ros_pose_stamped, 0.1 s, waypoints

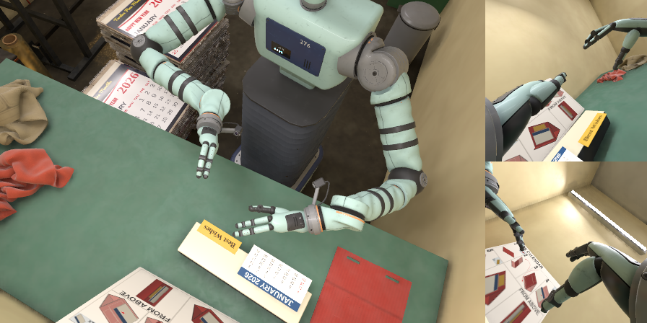R 557 41 224, 83 39 -41, 31 30 90, 81, tips 13 -10 103, 18 89 104, 3 90 105. L 562 203 165, 27 -58 -77, -73 39 -56, 18, tips 50 -83 66, 19 -108 94, 3 -117 96. Base. Camera 755 275 904, -37 -24 -90, -59 81 2
right_pose: {position: {x: 0.5568, y: 0.0412, z: 0.2244}, orientation: {x: 0.400, y: 0.737, z: 0.437, w: 0.325}}
right_gripper: {position: 0.0806}
right_thumb: {thumb_x: 0.0127, thumb_y: -0.0104, thumb_z: 0.1033}
right_index: {index_x: 0.0178, index_y: 0.0891, index_z: 0.1042}
right_middle: {middle_x: 0.0034, middle_y: 0.0897, middle_z: 0.1053}
left_pose: {position: {x: 0.5624, y: 0.2025, z: 0.1648}, orientation: {x: 0.434, y: -0.834, z: 0.341, w: 0.015}}
left_gripper: {position: 0.0176}
left_thumb: {thumb_x: 0.0498, thumb_y: -0.0827, thumb_z: 0.0663}
left_index: {index_x: 0.0194, index_y: -0.1083, index_z: 0.0936}
left_middle: {middle_x: 0.0032, middle_y: -0.1174, middle_z: 0.0957}
base: {forward: 0.0000, left: 0.0000, turn_left: 0.000}

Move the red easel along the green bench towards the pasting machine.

right_pose: {position: {x: 0.5577, y: 0.0414, z: 0.2241}, orientation: {x: 0.400, y: 0.737, z: 0.437, w: 0.325}}
right_thumb: {thumb_x: 0.0126, thumb_y: -0.0103, thumb_z: 0.1033}
right_index: {index_x: 0.0178, index_y: 0.0890, index_z: 0.1043}
right_middle: {middle_x: 0.0034, middle_y: 0.0896, middle_z: 0.1053}
left_pose: {position: {x: 0.5624, y: 0.2020, z: 0.1649}, orientation: {x: 0.434, y: -0.834, z: 0.341, w: 0.015}}
left_gripper: {position: 0.0000}
left_thumb: {thumb_x: 0.0422, thumb_y: -0.0646, thumb_z: 0.0737}
left_index: {index_x: 0.0139, index_y: -0.0647, index_z: 0.1070}
left_middle: {middle_x: 0.0037, middle_y: -0.0596, middle_z: 0.0955}
base: {forward: 0.0000, left: -0.0010, turn_left: 0.001}
